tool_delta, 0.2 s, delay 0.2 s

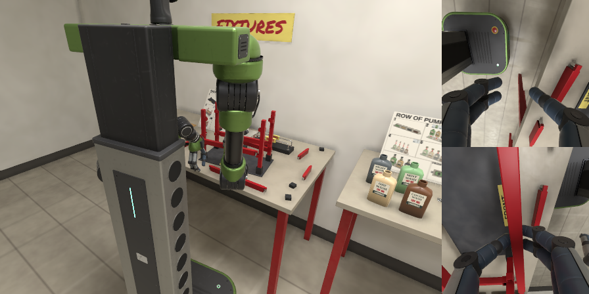R 49 598 1236, -20 98 5, -45 -5 -89, 10, tips 0 -13 144, 12 14 147, -12 14 146. L -94 642 1098, 13 99 -8, 51 0 86, 40, tips 0 29 146, 12 -28 146, -12 -28 146. Base. Camera 1477, 1 44 90, 100 -1 0

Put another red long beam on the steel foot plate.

R504497499497498502490t500525487i500476488m500477489 L500500500500500500499t500500500i500501500m500501500 B500500500
